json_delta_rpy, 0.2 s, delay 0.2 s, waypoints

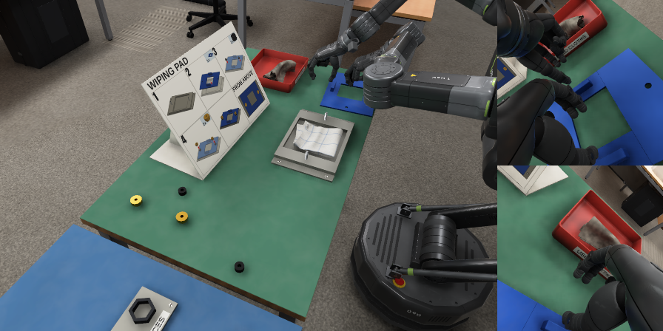R 566 -149 49, 0 1 -100, 100 7 0, 47, tips 15 16 125, 24 78 125, 6 79 126, -10 40 66, -22 39 59. L 429 -160 50, 0 0 -100, -100 -7 0, 48, tips 15 -15 124, 24 -78 125, 6 -78 125, -10 -41 66, -22 -39 60. Base. Camera 351 992 720, 29 -65 -71, -91 -41 0

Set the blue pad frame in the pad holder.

{"right": {"position": {"x": -42.7, "y": -11.8, "z": 0.2}, "grip": 0.50, "thumb": {"thumb_x": 0.1, "thumb_y": 0.0, "thumb_z": 0.0}, "index": {"index_x": -0.1, "index_y": -0.6, "index_z": 0.0}, "ring": {"ring_x": -0.1, "ring_y": 0.9, "ring_z": -1.0}, "little": {"little_x": 0.7, "little_y": 0.0, "little_z": -0.7}}, "left": {"position": {"x": -42.3, "y": -10.4, "z": -0.4}, "rotation": {"roll": 0.1, "pitch": 0.0, "yaw": 0.0}, "thumb": {"thumb_x": 0.1, "thumb_y": 0.6, "thumb_z": 0.0}, "ring": {"ring_x": 0.0, "ring_y": -0.1, "ring_z": 0.1}, "little": {"little_x": 0.2, "little_y": 0.1, "little_z": 0.0}}, "base": {"forward": -0.2, "left": 0.3, "turn_left": 0.0}}
